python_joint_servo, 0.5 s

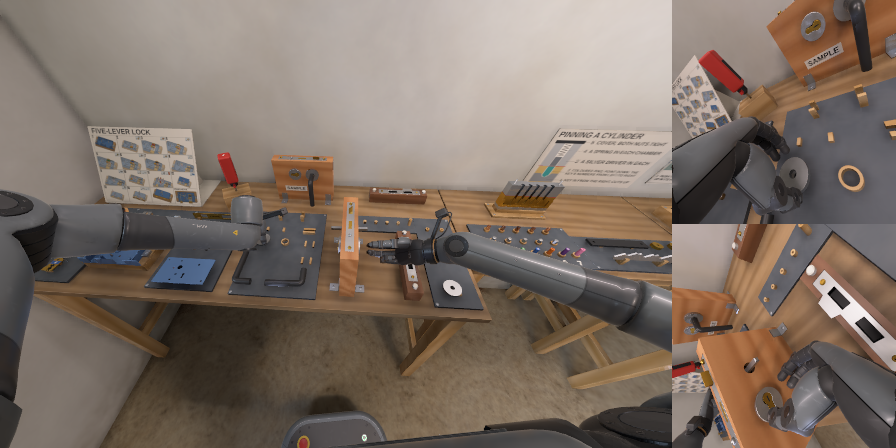R joints 19 77 -41 119 112 -26 97, 519 -141 119, 12 99 2, 46 -4 -89, 38, tips 17 19 124, 26 74 124, 6 74 124, -13 40 66. L joints 82 55 -111 95 45 -53 109, 663 211 42, -1 0 -100, -91 -41 0, 50, tips 16 -14 124, 27 -80 125, 6 -80 125, -13 -40 67. Torso joints 702. Base. Camera 131 -6 610, 70 -5 -71, -7 -100 0
right.servo_j([0.339, 1.348, -0.720, 2.085, 1.946, -0.449, 1.687])
right.gripper.move(0.038)
right.move_thumb(0.017, 0.019, 0.124)
right.move_index(0.026, 0.074, 0.124)
right.move_middle(0.006, 0.074, 0.124)
right.move_ring(-0.013, 0.040, 0.066)
left.servo_j([1.439, 0.960, -1.941, 1.656, 0.783, -0.925, 1.896])
left.gripper.move(0.050)
left.move_thumb(0.016, -0.014, 0.124)
left.move_index(0.027, -0.080, 0.125)
left.move_middle(0.006, -0.080, 0.125)
left.move_ring(-0.013, -0.040, 0.067)
torso.move(0.702)
base.move(0.000, 0.000, 0.000)

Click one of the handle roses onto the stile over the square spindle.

right.servo_j([0.338, 1.348, -0.719, 2.085, 1.947, -0.449, 1.686])
right.gripper.move(0.039)
right.move_thumb(0.017, 0.019, 0.123)
left.servo_j([1.419, 0.946, -1.941, 1.635, 0.764, -0.916, 1.906])
left.gripper.move(0.049)
left.move_thumb(0.016, -0.015, 0.124)
left.move_index(0.026, -0.078, 0.125)
left.move_middle(0.006, -0.079, 0.125)
